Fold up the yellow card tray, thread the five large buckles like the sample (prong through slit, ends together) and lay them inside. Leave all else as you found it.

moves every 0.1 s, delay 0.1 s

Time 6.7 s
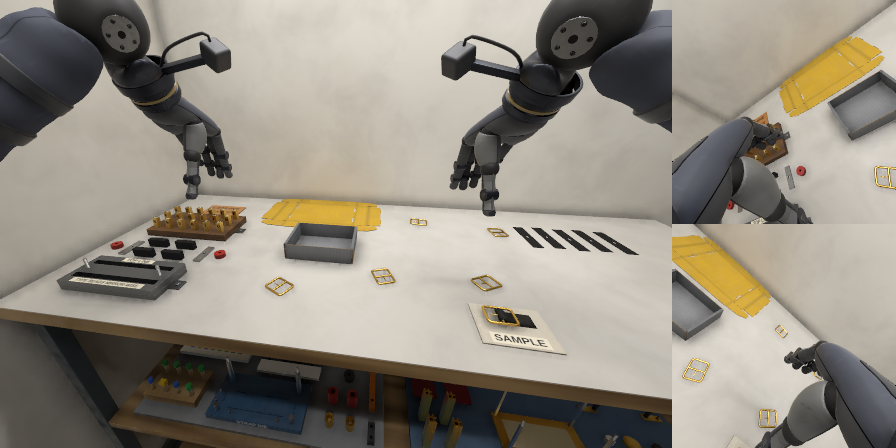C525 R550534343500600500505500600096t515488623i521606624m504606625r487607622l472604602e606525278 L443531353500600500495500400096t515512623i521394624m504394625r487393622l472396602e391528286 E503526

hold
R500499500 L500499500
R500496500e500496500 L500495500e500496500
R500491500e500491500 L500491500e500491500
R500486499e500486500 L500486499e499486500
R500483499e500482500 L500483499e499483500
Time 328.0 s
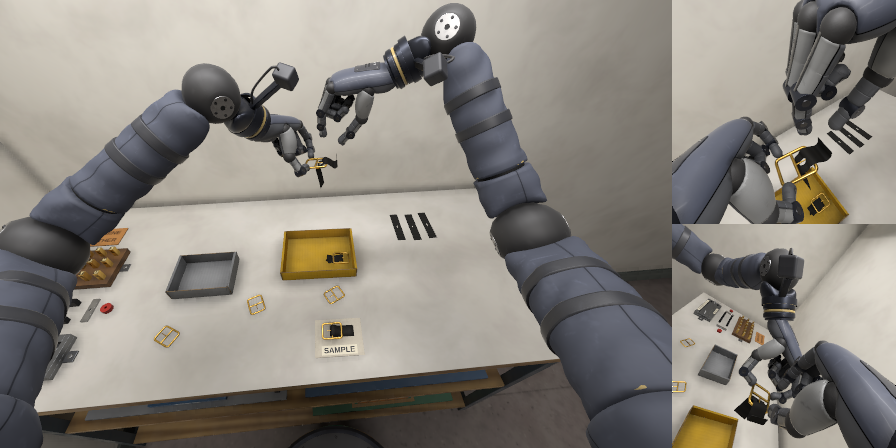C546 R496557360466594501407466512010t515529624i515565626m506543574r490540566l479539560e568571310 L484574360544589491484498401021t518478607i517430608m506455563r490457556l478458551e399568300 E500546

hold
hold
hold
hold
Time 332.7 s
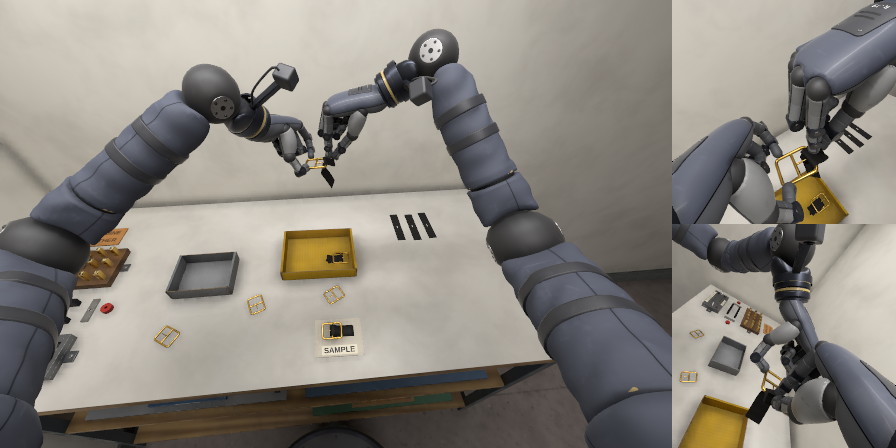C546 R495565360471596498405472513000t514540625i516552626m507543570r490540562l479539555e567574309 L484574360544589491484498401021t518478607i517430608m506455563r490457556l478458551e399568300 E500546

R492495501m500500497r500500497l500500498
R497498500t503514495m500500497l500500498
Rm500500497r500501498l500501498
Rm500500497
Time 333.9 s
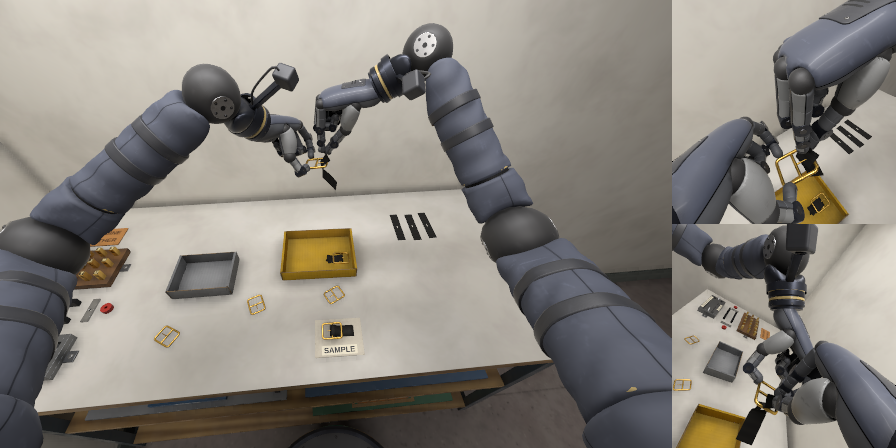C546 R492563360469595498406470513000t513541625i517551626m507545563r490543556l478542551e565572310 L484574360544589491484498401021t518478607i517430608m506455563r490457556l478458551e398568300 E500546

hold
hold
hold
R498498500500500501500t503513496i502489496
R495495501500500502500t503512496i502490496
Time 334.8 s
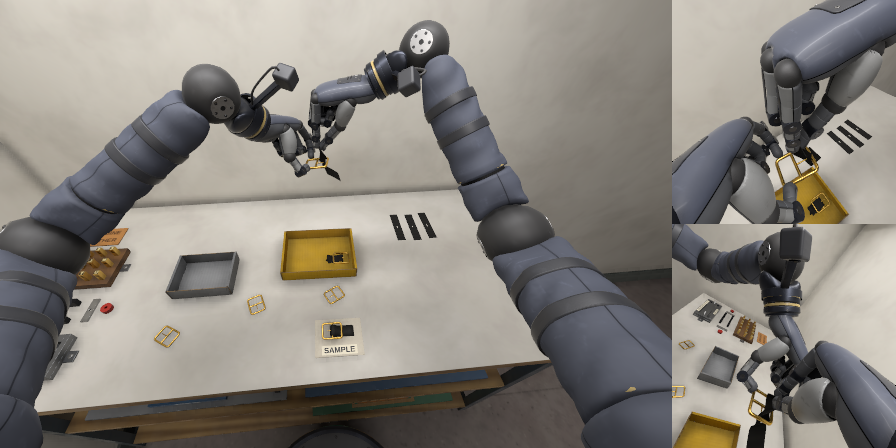C546 R489561361466594498407467513000t513540625i517552626m507545563r490543556l478542551e563572310 L484574360544589491484498401021t518478607i517430608m506455563r490457556l478458551e399568300 E500546

Ri501493497m500499502
Ri501493498r500500501l501499501
hold
Rm500500501r500499501
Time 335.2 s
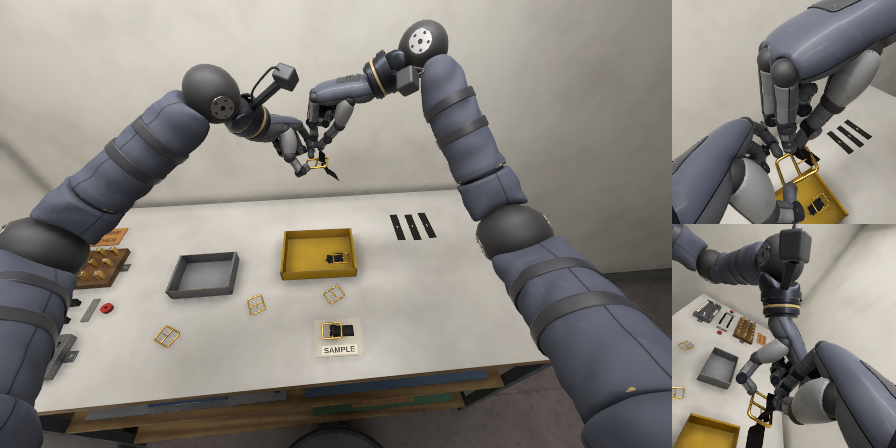C546 R489561361466594498407467513000t513541625i516552626m507544565r490543557l478541552e563572310 L484574360544589491484498401021t518478607i517430608m506455563r490457556l478458551e398568300 E500546

Rl500500501
hold
hold
Rt502509498
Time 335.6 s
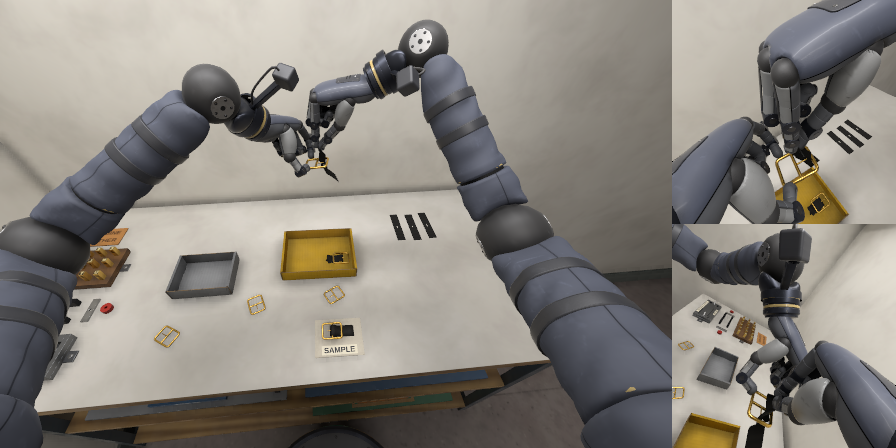C546 R489561361466594498407467513000t513540625i517551626m507544565r490542558l478541553e563572310 L484574360544589491484498401021t518478607i517430608m506455563r490457556l478458551e399568300 E500546

R500500499500503500500
R500499499501509500500
R500498498502513499500e517504496
R501498497502514499500m500500501r500500501
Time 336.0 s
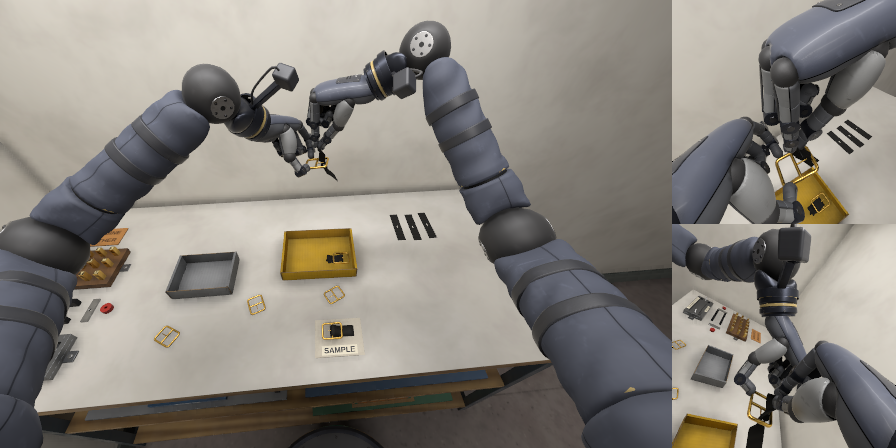C546 R489561361467594502408467521000t513541625i517552626m507544565r490542558l478541553e564573310 L484574360544589491484498401021t518478607i517430608m506455563r490457556l478458551e399568300 E500546

R501498498502515499500
R499499498502515499500
R498499498502515499500
R498499499502515499500
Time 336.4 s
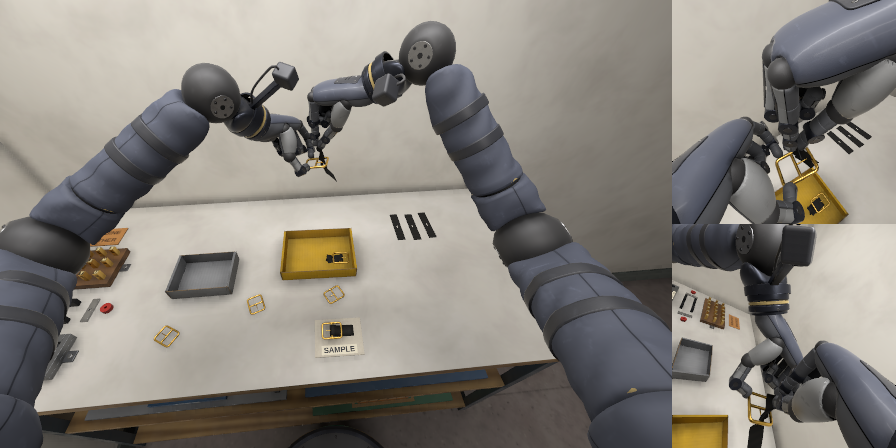C546 R489560360470595512414468540000t513541625i516552626m507544566r490542559l478541553e570574309 L484574360544589491484498401021t518478607i517430608m506455563r490457556l478458551e398568300 E500546

R499498499502512499500
R498498499501506499500
R498498500
hold
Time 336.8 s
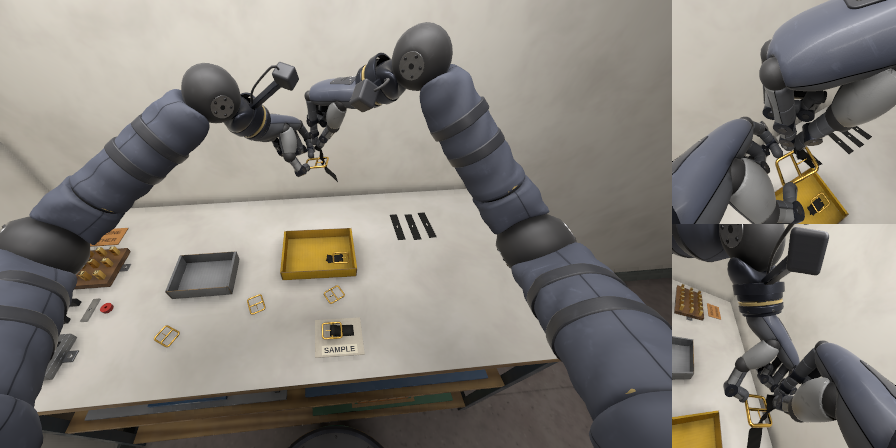C546 R488559360473595518420468551000t513541625i517552626m507544566r490542559l478541553e571574309 L484574360544589491484498401021t518478607i517430608m506455563r490457556l478458551e398568300 E500546

hold
hold
hold
hold
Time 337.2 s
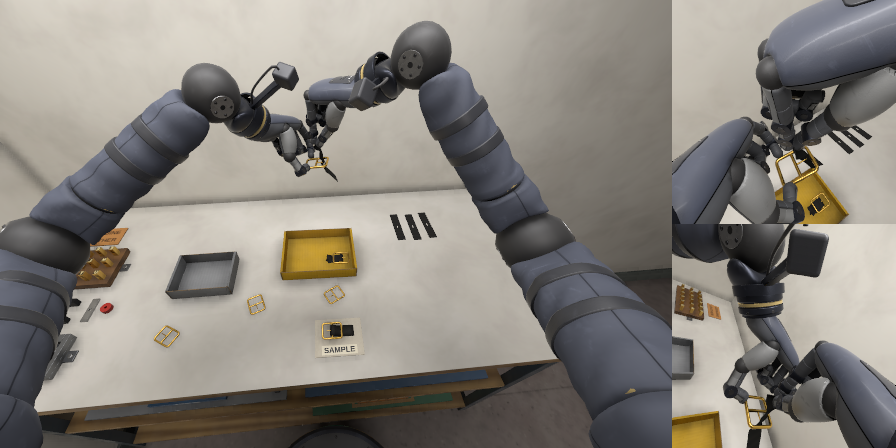C546 R488559360473595518420468551000t513541625i517552626m507544566r490542559l478541553e571574309 L484574360544589491484498401021t518478607i517430608m506455563r490457556l478458551e399568300 E500546

R503500498
R506499496
R505498494
R503497494
hold
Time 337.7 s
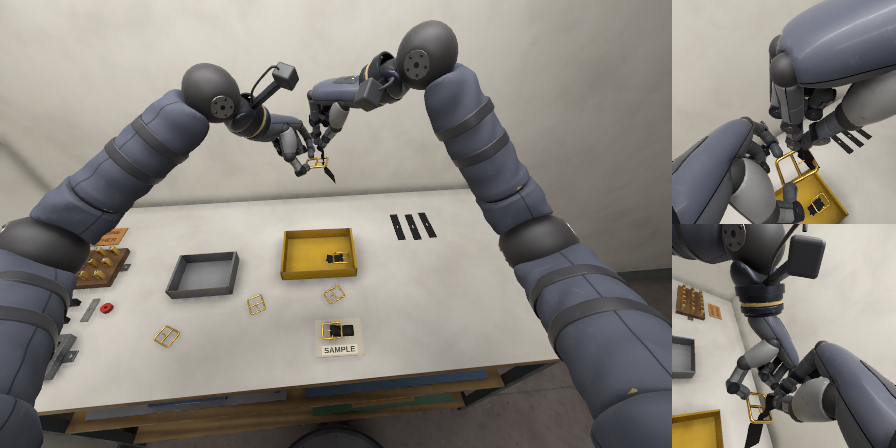C546 R490559359473595518420468551000t513541625i517552626m507544566r490542559l478541553e572574308 L484574360544589491484498401021t518478607i517430608m506455563r490457556l478458551e399568300 E500546

hold
hold
hold
hold
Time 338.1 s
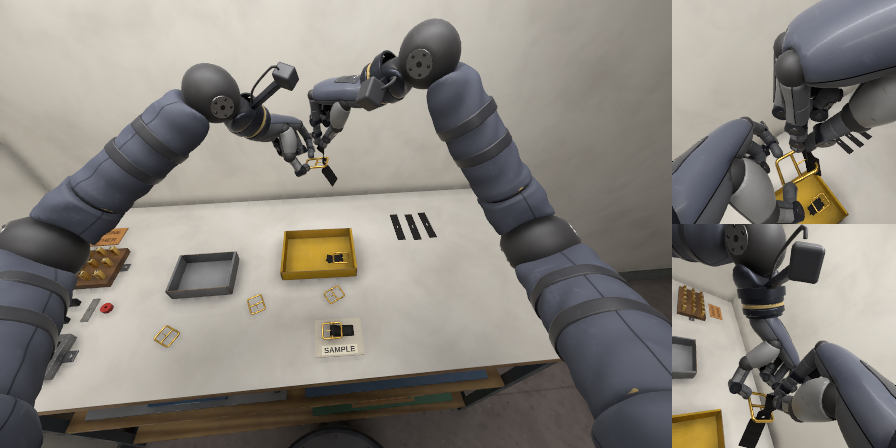C546 R490558358473595518420468551000t513541625i517552626m507544566r490542559l478541553e573574308 L484574360544589491484498401021t518478607i517430608m506455563r490457556l478458551e399568300 E500546

hold
hold
hold
hold
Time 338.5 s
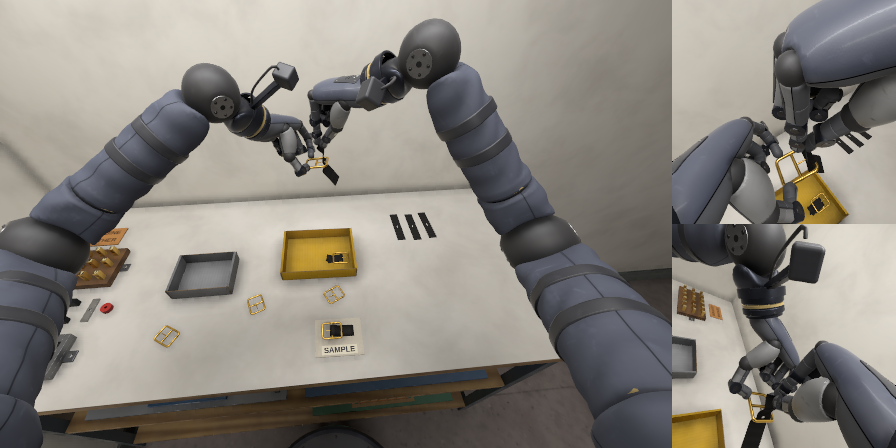C546 R490558358473595518420468551000t513541625i517552626m507544566r490542559l478541553e572574308 L484574360544589491484498401021t518478607i517430608m506455563r490457556l478458551e399568300 E500546

hold
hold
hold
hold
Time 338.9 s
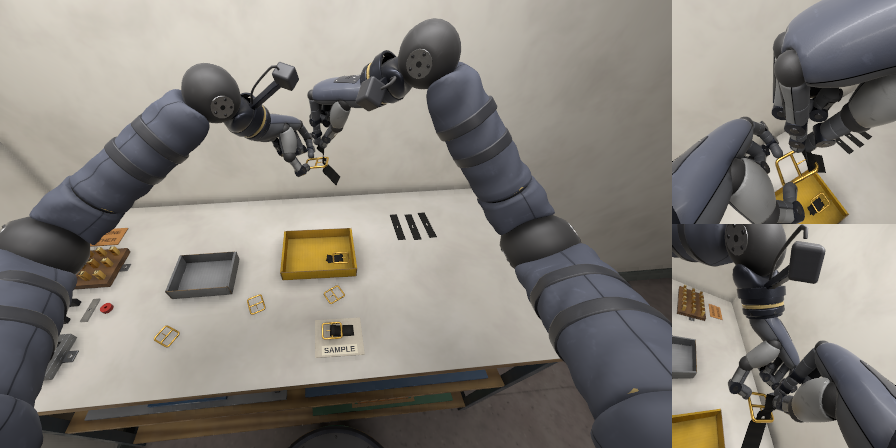C546 R490558358473595518420468551000t513541625i517552626m507544566r490542559l478541553e572574308 L484574360544589491484498401021t518478607i517430608m506455563r490457556l478458551e399568300 E500546

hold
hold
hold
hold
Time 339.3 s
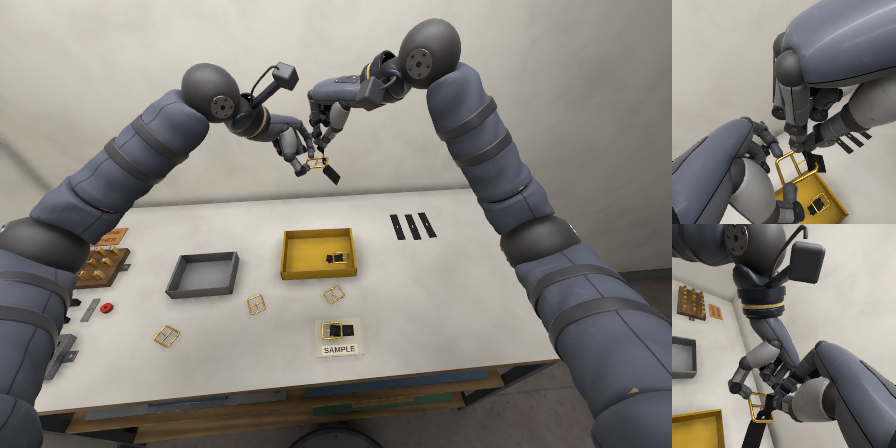C546 R490558358473595518420468551000t513541625i517552626m507544566r490542559l478541553e572574308 L484574360544589491484498401021t518478607i517430608m506455563r490457556l478458551e399568300 E500546

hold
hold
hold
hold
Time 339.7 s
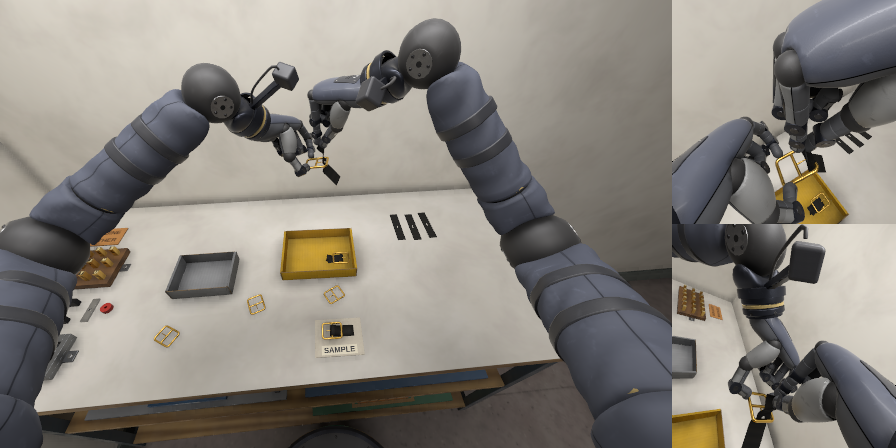C546 R490558358473595518420468551000t513541625i517552626m507544566r490542559l478541553e572574308 L484574360544589491484498401021t518478607i517430608m506455563r490457556l478458551e399568300 E500546

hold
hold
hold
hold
R499497499 Lt499492497
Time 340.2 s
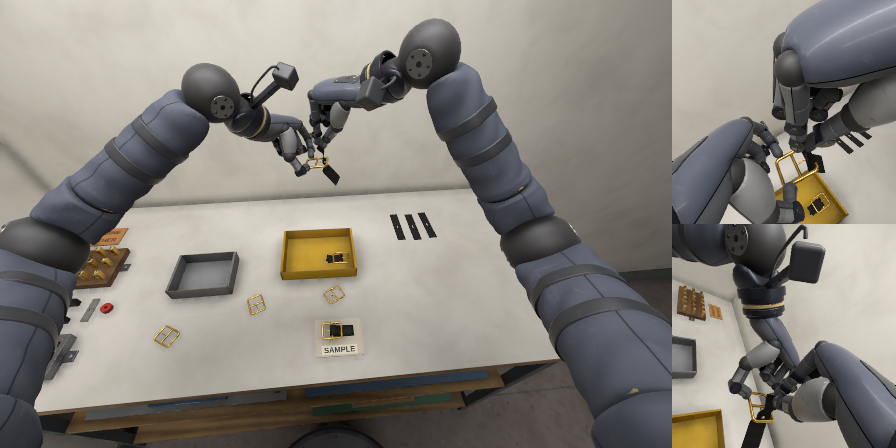C546 R490558358473595518420468551000t513541625i517552626m507544566r490542559l478541553e572574308 L484574360544589491484498401021t518478607i517430608m506455563r490457556l478458551e399568300 E500546

R498496498
R497497498501500501500
R495499499501500502500
R495501500501500502500
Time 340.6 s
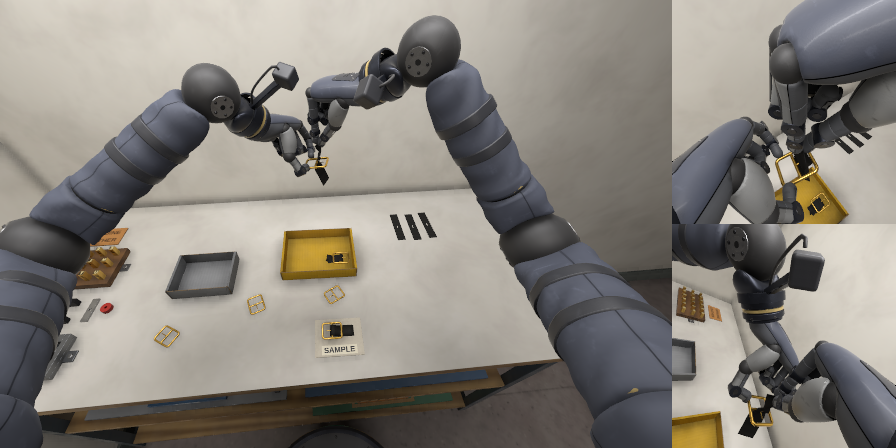C546 R489557358472594519420467550000t513541625i517552626m507544566r490542559l478541553e572574308 L484574360544589491484498401021t518478607i517430608m506455563r490457556l478458551e399568300 E500546

R495502501501500502500
hold
hold
hold
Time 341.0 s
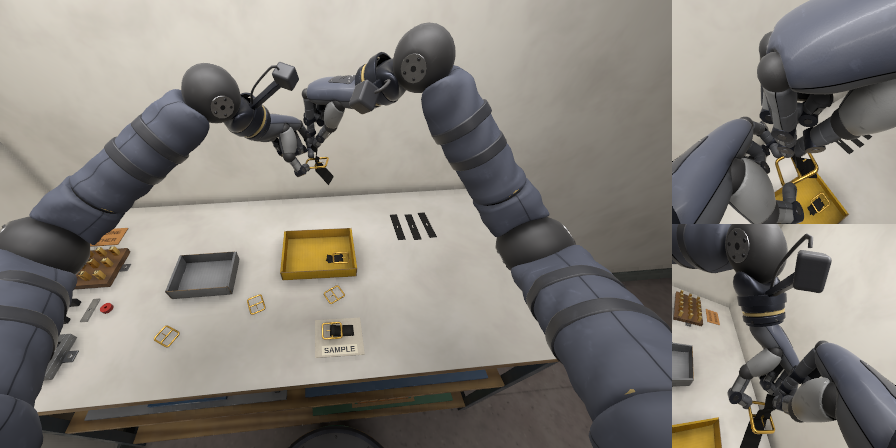C546 R487558358470593519421464550000t513541625i517551626m507544566r490542559l478541553e571575308 L484574360544589491484498401021t518478607i517430608m506455563r490457556l478458551e399568300 E500546

hold
hold
hold
hold
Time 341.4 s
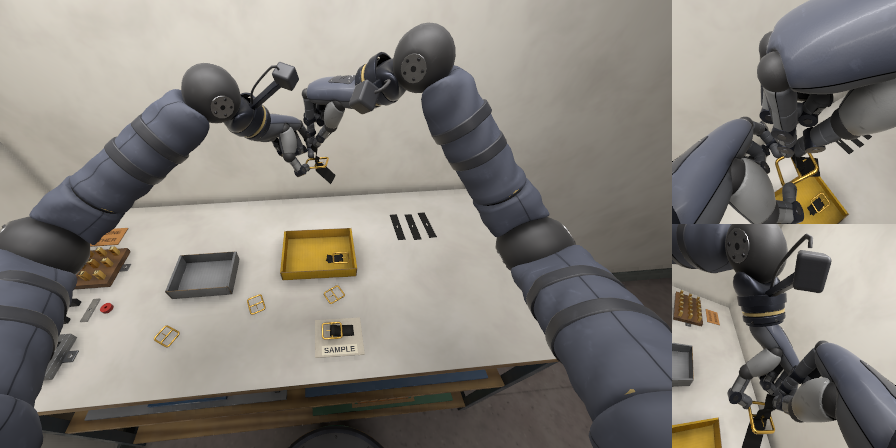C546 R487558358470593520421464550000t513541625i517551626m507544566r490542559l478541553e571575308 L484574360544589491484498401021t518478607i517430608m506455563r490457556l478458551e399568300 E500546

R494501501501499496500 L499501500500500493500
R489503502502497492500 L499502500499499487500
R485504503502495491500 L498503500498499484500t500491497
R486506503502494493500 L498503500498499483500t500492497
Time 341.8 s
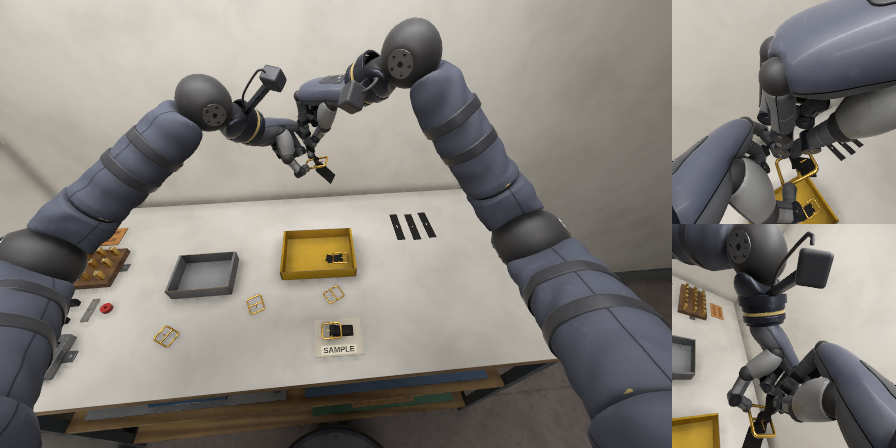C546 R484559359477595520417470547000t513541625i517552626m507544566r490542559l478541553e569573309 L484574360555583491485499401021t518478607i517430608m506455563r490457556l478458551e396571298 E500546

R489508503501493495500 L499503500498499483500
R492508503501493496500 L501503499498499485500
R494506502501495497500 L501502500499499489500
R496504501 L500501500499500493500
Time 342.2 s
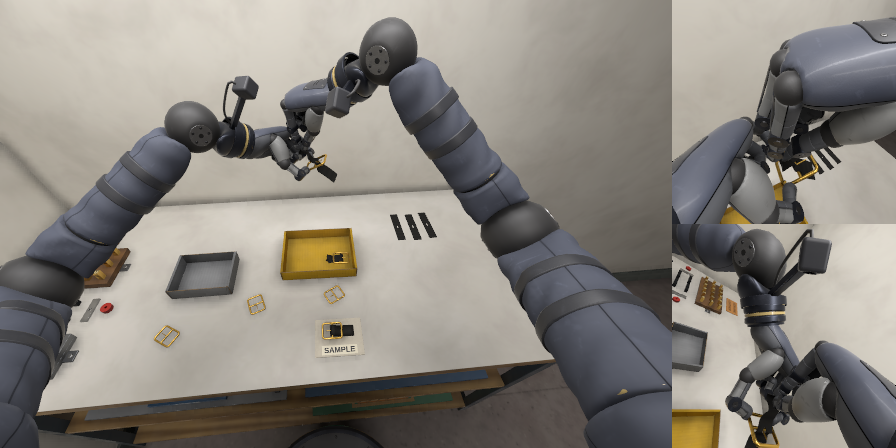C546 R480562360482596520411476538000t513541625i517551626m507544566r490542559l478541553e564570311 L485575360573568489486499401021t518478607i517430608m506455563r490457556l478458551e393579292 E500546

hold
R500501500
hold
hold
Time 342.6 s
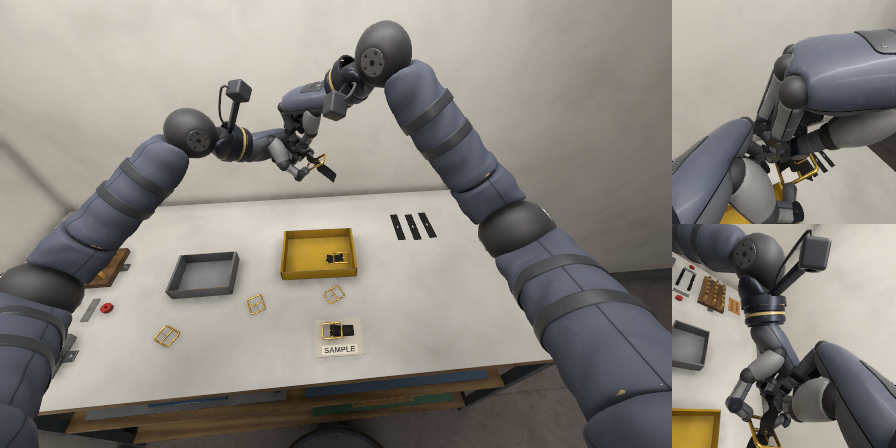C546 R479563360483596520410476537000t513541625i517551626m507544566r490542559l478541553e563570311 L485575360576564489486499401021t518478607i517430608m506455563r490457556l478458551e393581291 E500546

hold
hold
R498503500500496497500 L500501499499499493500
R496506501498493494500 L501502499499499486500
R495508501497493494500 L500504500498499484500
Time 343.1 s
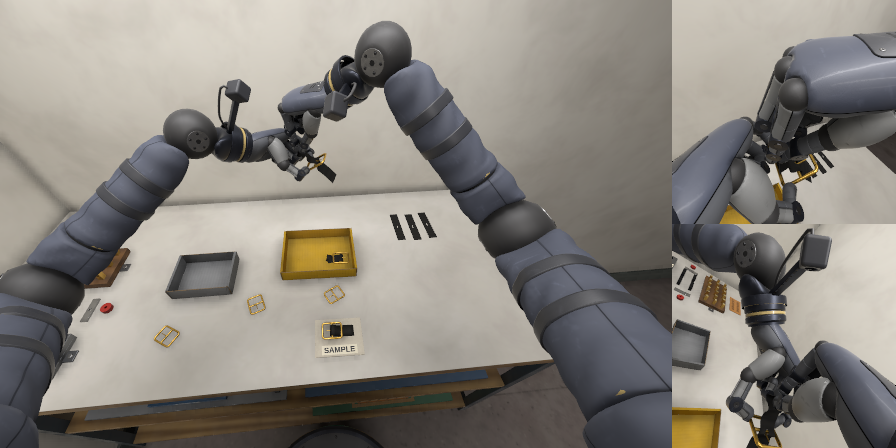C546 R479564360484597520409478535000t513541625i517551626m507544566r490542559l478541553e563570311 L485575360578562489486499401021t518478607i517430608m506455563r490457556l478458551e392583290 E500546

R495508501497493494500 L500503500498499484500
R497509501497493493500 L501503499498499484500
R499507500497495493500 L501502499498499485500
R500504499 L501502500499500490500
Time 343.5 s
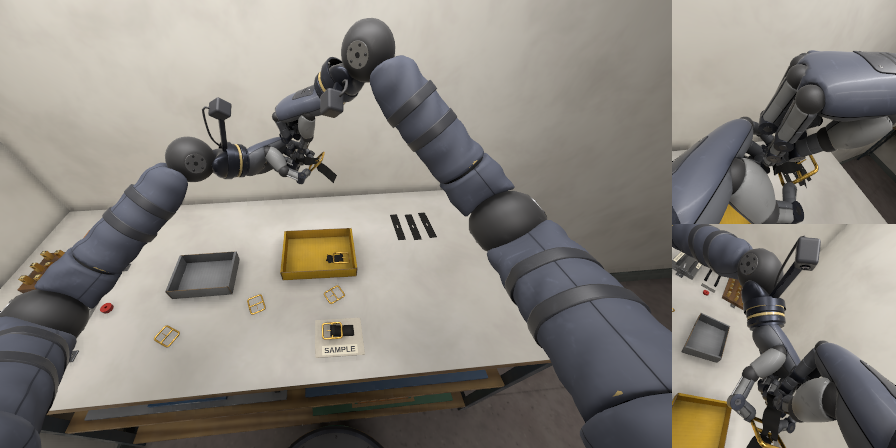C546 R478567361492599514404488526000t512541625i517551626m507544566r490542559l478541553e558566312 L486576360591541489488500401021t518478607i517430608m506455563r490457556l478458551e393591284 E500546

R500501499500499499500
R501500500
hold
hold
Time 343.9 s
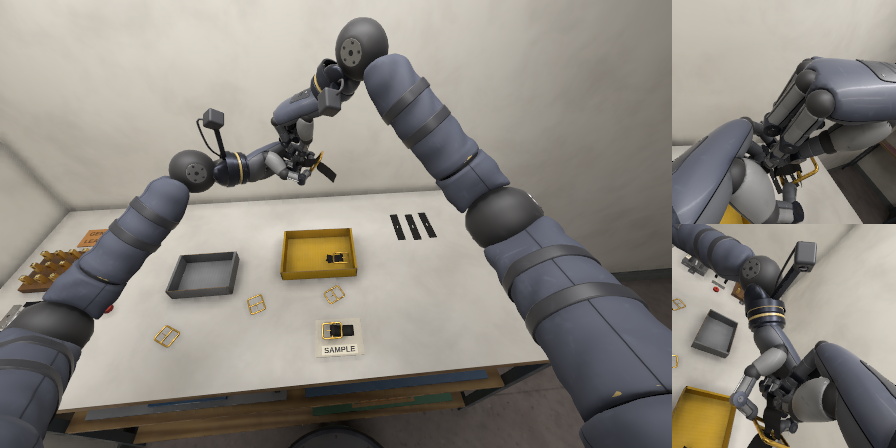C546 R477569361495599512403492524000t512541625i517551626m507544566r490542559l478541553e557565312 L486576360594533488488500401021t518478607i517430608m506455563r490457556l478458551e393594283 E500546

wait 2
Rt503504498i501497499m500500501r500500501l501500501
Rt503493500i499509501m500499505r500498503l500500503
Rt502485499i498517500m500499507r500497504l501498505
Rt502484499i498520500m500500506r500498504
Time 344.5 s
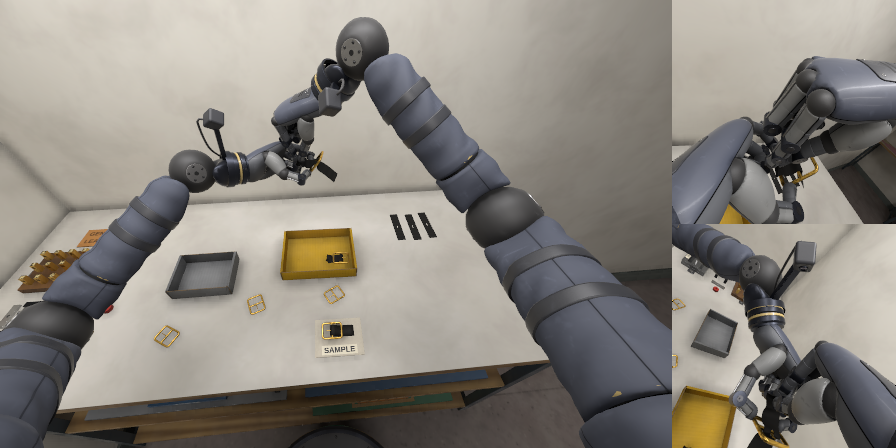C546 R478569361495599512403492524000t513539625i517551626m507544568r490541560l478541554e557565312 L486576360594533488488500401021t518478607i517430608m506455563r490457556l478458551e393594283 E500546

Ri499516499r500500502l501499503
Rt500495500i499507499r500500502l500500502
Rr500501501
Rr500501501
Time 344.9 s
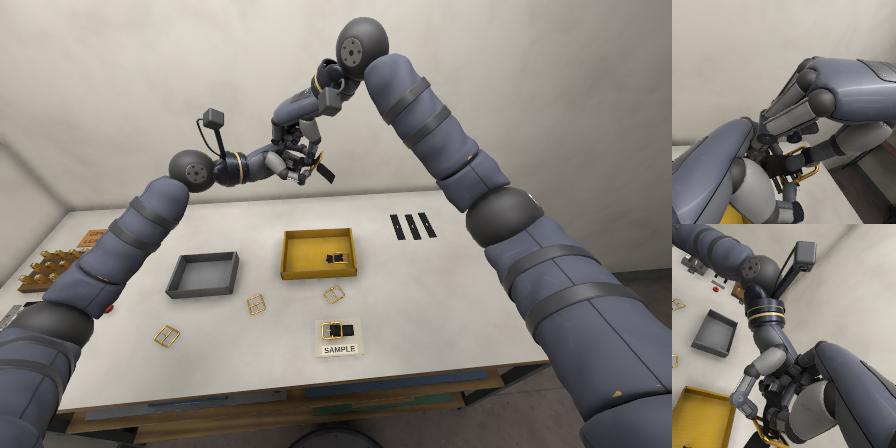C546 R478569361495599512403492524019t515523624i515572626m507544574r490539564l479539559e557565312 L486576360594533488488500401021t518478607i517430608m506455563r490457556l478458551e393594283 E500546

R500497499i500499500r500501501
R500495499
R500491499
R501488498
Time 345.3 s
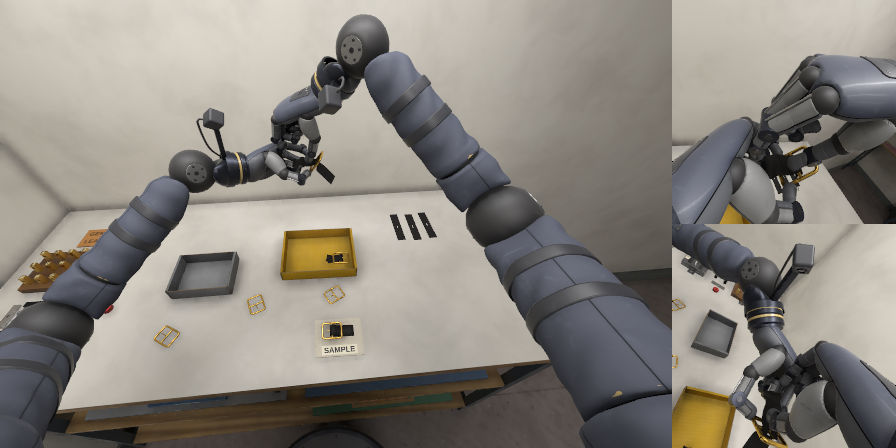C546 R478568360495599512403492524019t515523624i515570625m507544574r490540566l479539560e557565312 L486576360594533488488500401021t518478607i517430608m506455563r490457556l478458551e393594283 E500546

R501484498
R501483497 L500499499
R501488498
hold
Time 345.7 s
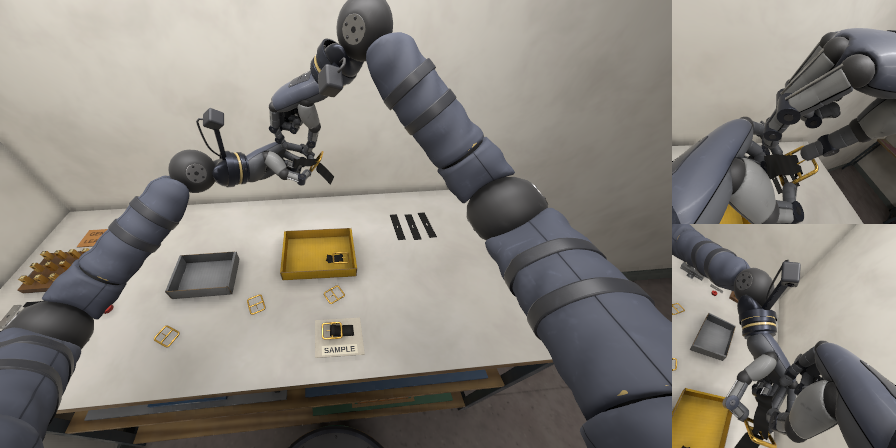C546 R478561360495599512403492524019t515523624i515570625m507544574r490540566l479539560e556561313 L486576360594533488488500401021t518478607i517430608m506455563r490457556l478458551e393594283 E500546

L500500500
R500500500
hold
hold
R505499500497498497500t500493500i500507500 L500499500501500506500
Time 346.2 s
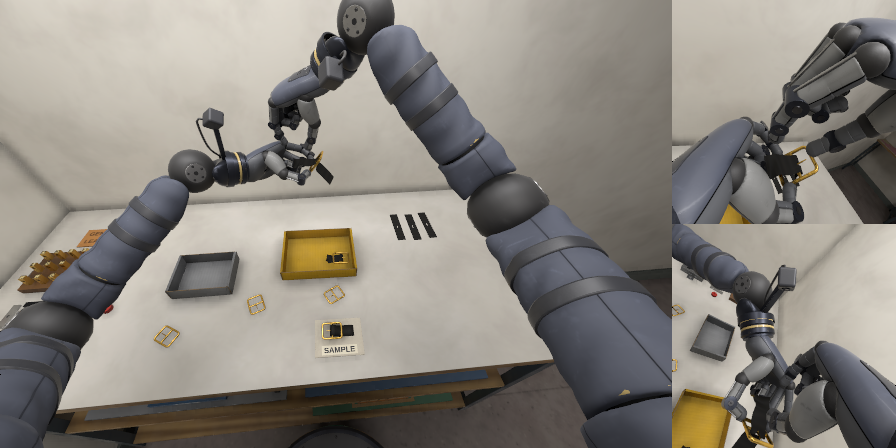C546 R478560359495599512403492524019t515523624i515570625m507544574r490540566l479539560e556560313 L486576360594533488488500401021t518478607i517430608m506455563r490457556l478458551e393594283 E500546

R510500501495497494500 L499498500501500512500
R514500501494496493500i500506500 L499497500502500514500t500490497i502511496
R515500501494496493500 L500497500502501514500t499491497i501510496
R516499501494496493500e502484500 L500497500501501514500
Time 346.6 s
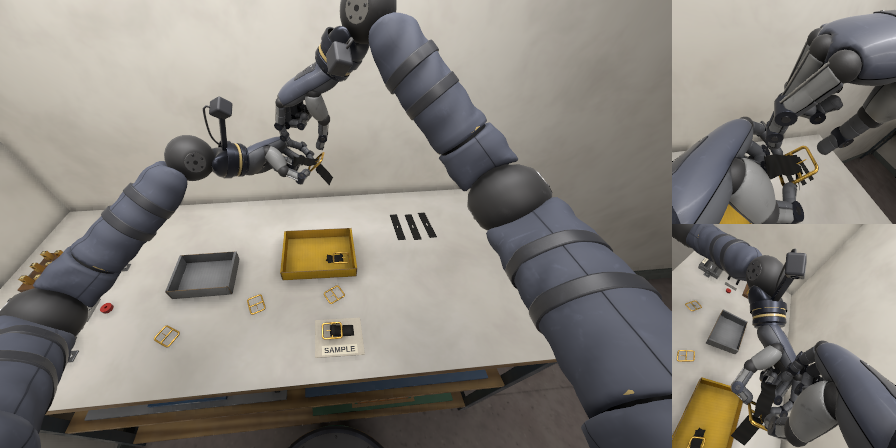C546 R483560360502600505402501519029t515517624i515577625m507544574r490540566l479539560e555556313 L485576360587548489488500401021t518478607i517430608m506455563r490457556l478458551e392589285 E500546

R516500501494496493500e504480500 L500497500501501513500t500491497e501489507
R515500501494497493500e503479500 L500498500501501508500e499488506
R511500501494497494500e499482499 L500499500501500503500
R506500501496498496500e498488499 L499499500
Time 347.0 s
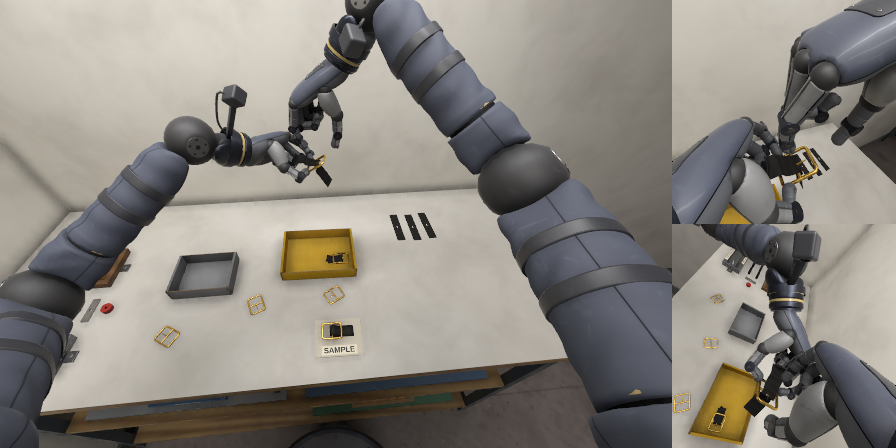C546 R489561360513599496402513513029t515516624i515578625m507544574r490540566l479539560e556549313 L485576360579560489486500401021t517478607i517430608m506455563r490457556l478458551e392584289 E500546

R501500500
hold
hold
hold
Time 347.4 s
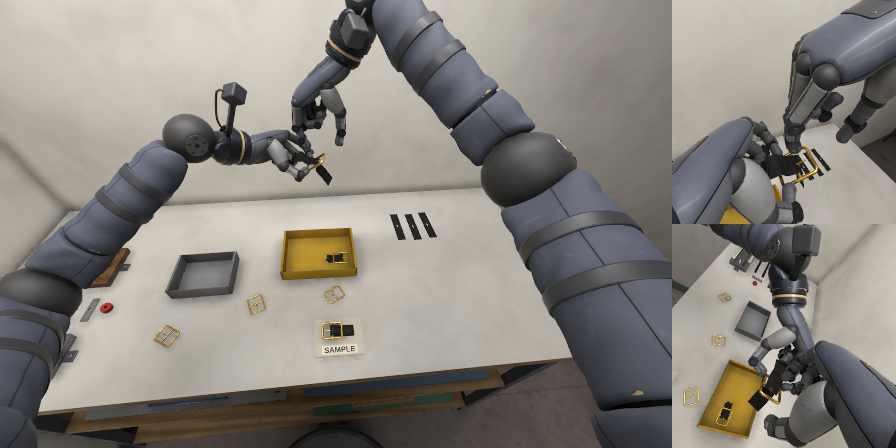C546 R491560360515599494402516512029t515516624i515578625m507544574r490540566l479539560e555545313 L485575360579561489487500401021t517478607i517430608m506455563r490457556l478458551e392583290 E500546

hold
R500500500 L501500500
hold
L501500499
hold
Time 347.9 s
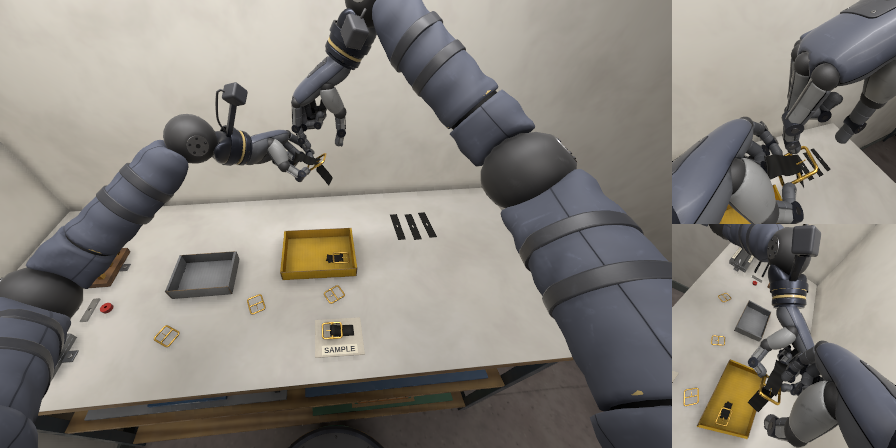C546 R491560360515599494402516512029t515516624i515578625m507544574r490540566l479539560e555545313 L485575360579560489487500401021t517478607i517430608m506455563r490457556l478458551e392583290 E500546

hold
hold
R499509499501499501500
R498517499501499502500
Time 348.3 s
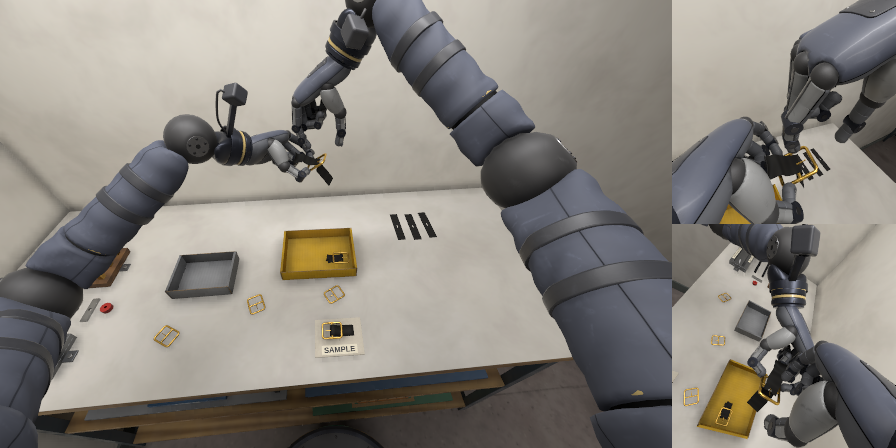C546 R490560360515599495402515511029t515516624i515578625m507544574r490540566l479539560e555545313 L485575360579560489487500401021t517478607i517430608m506455563r490457556l478458551e392583290 E500546

R499519499
R500516499
R502512499
R504509498
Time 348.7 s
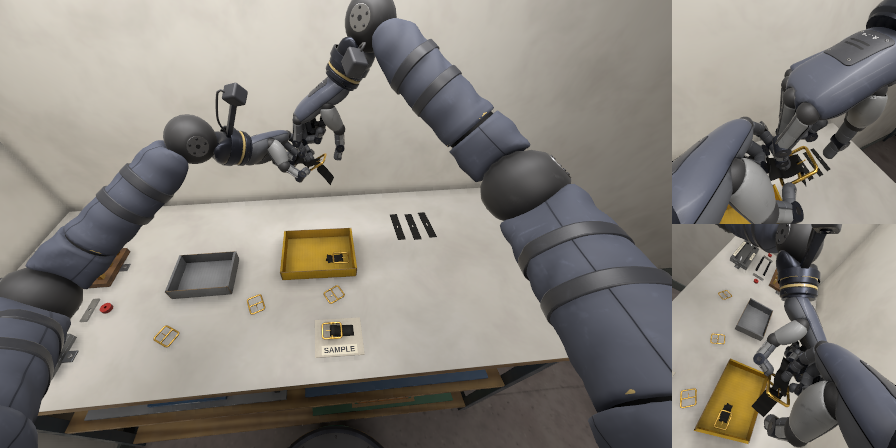C546 R490568359513599495402514511029t515516624i515578625m507544574r490540566l479539560e558551313 L485575360579560489487500401021t517478607i517430608m506455563r490457556l478458551e392583289 E500546

R504505499
hold
R500500500
hold
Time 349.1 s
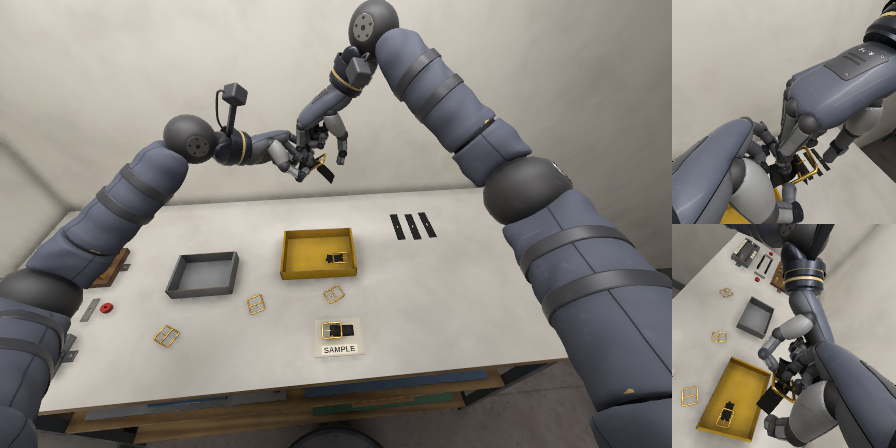C546 R491570359513599495402514511029t515516624i515578625m507544574r490540566l479539560e559554313 L485575360579561489487500401021t517478607i517430608m506455563r490457556l478458551e392583290 E500546

hold
hold
hold
hold
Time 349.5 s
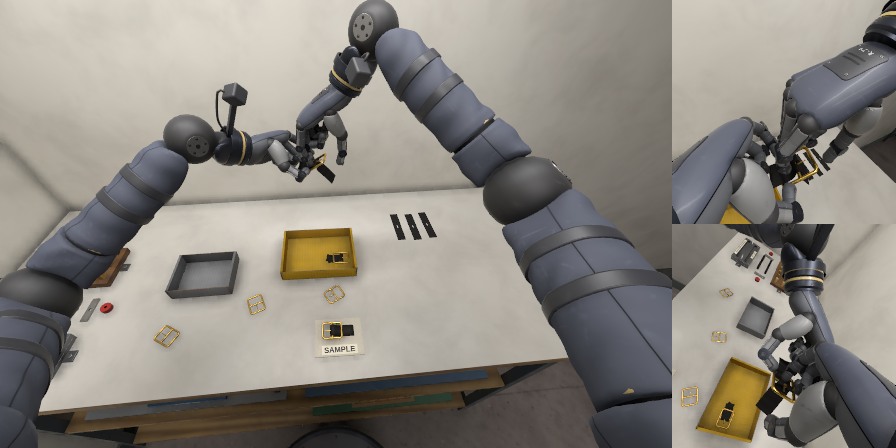C546 R491570359513599495402514511029t515516624i515578625m507544574r490540566l479539560e559554313 L485575360579560489487500401021t517478607i517430608m506455563r490457556l478458551e392583290 E500546

hold
hold
R502502499
R503504499
R505506499
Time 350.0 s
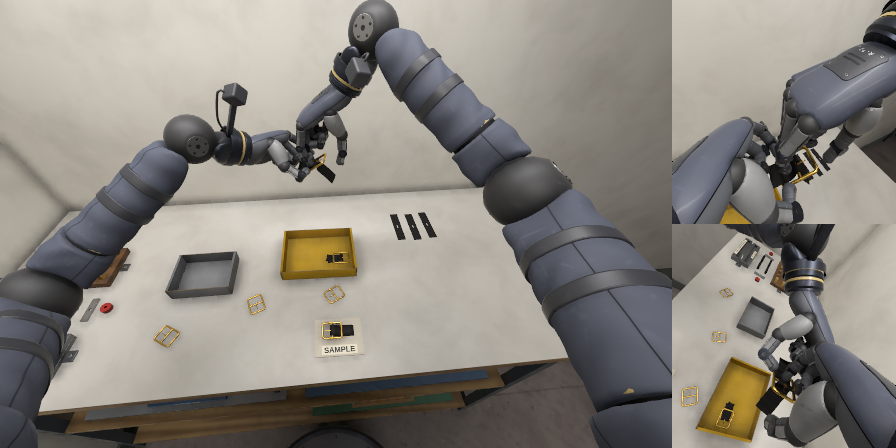C546 R491570359513599495402514511029t515516624i515578625m507544574r490540566l479539560e560554313 L485575360579560489487500401021t517478607i517430608m506455563r490457556l478458551e392583290 E500546

R505505499
R504505500
R503504500
hold
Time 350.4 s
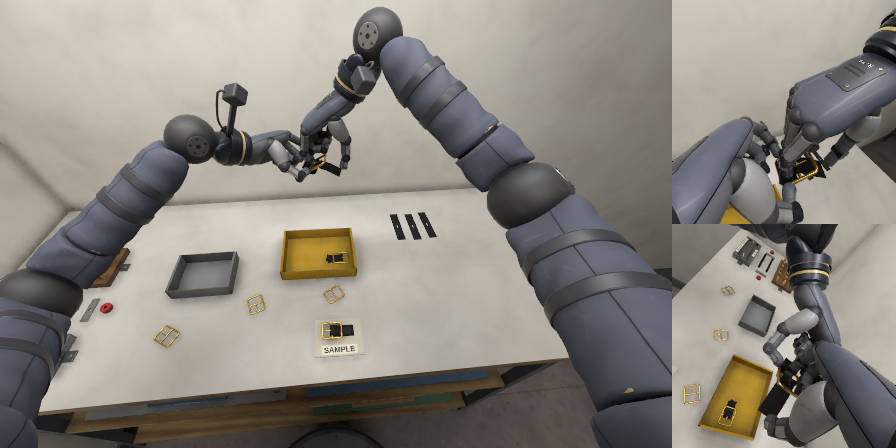C546 R493573359513599495402514511030t515516624i515579625m507544574r490540566l479539560e562556313 L485575360579561489487500401021t517478607i517430608m506455563r490457556l478458551e392583290 E500546

Ri500498500
Lt500489496i502512495
Lt500488495i502513494
Lt501486495i503515494
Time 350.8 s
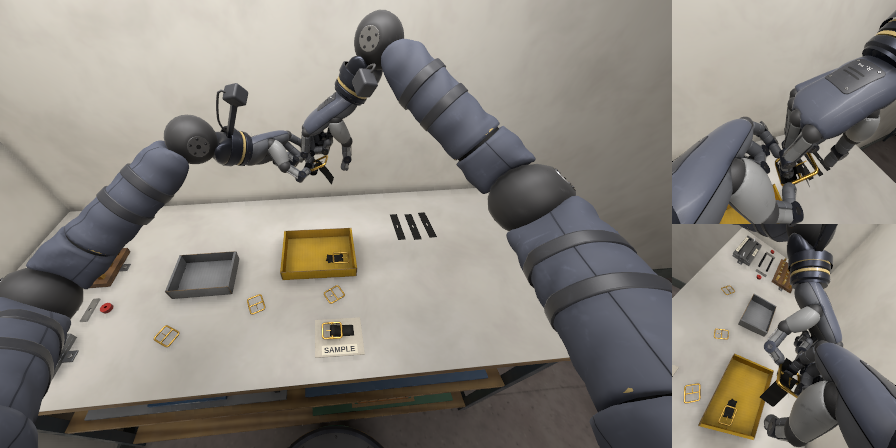C546 R493573359513599495402514511030t515516624i515579625m507544574r490540566l479539560e562556313 L485575360579561489487500401021t517478607i517430608m506455563r490457556l478458551e392583290 E500546

Ri501497500 Lt501485494i503516493
Li503515493
Lt500490497i502511496m500500499r500500499l500500499
Lt500491497i502510496
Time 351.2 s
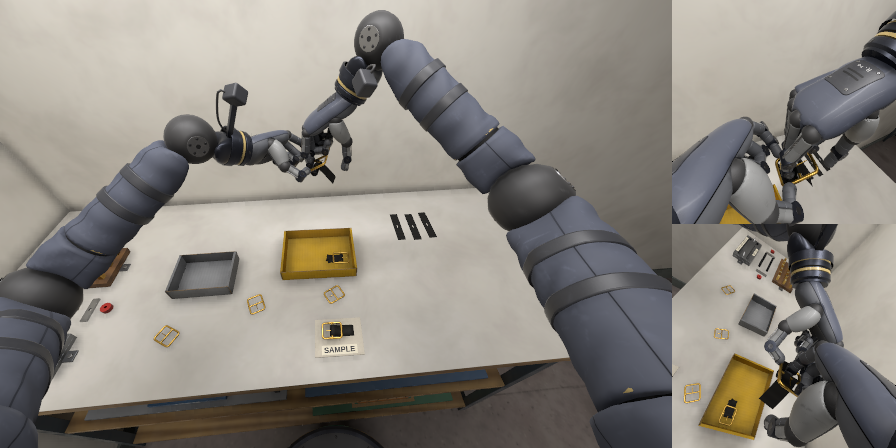C546 R493573359513599495402514511030t515516624i515578625m507544574r490540566l479539560e562556313 L485575360579560489487500401021t518478607i517430608m506455563r490457556l478458551e392583290 E500546

Li501510496
R501501499500499503500i500498500
R502503499500499508500
R503505499500500510500
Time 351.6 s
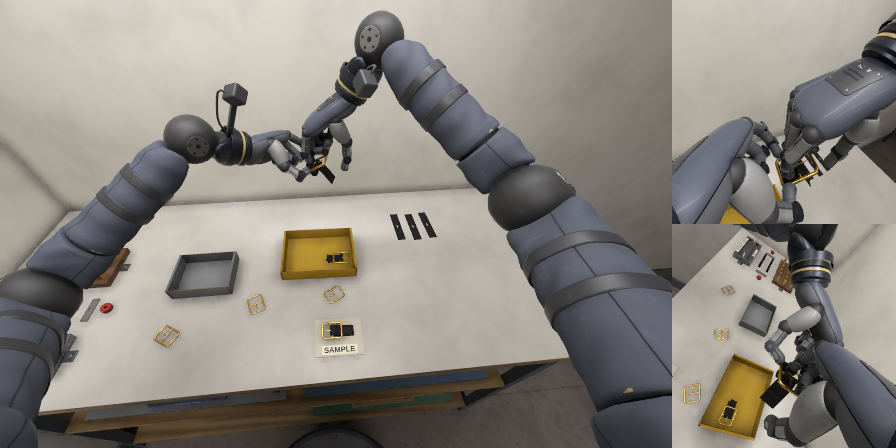C546 R494573359512599495401512510029t515516624i516577625m507544574r490540566l479539560e563557313 L485575360579560489487500401021t517478607i517430608m506455562r490457555l478458550e392583290 E500546

R504505499500501509500
R503504499501500507500i499499500
hold
hold
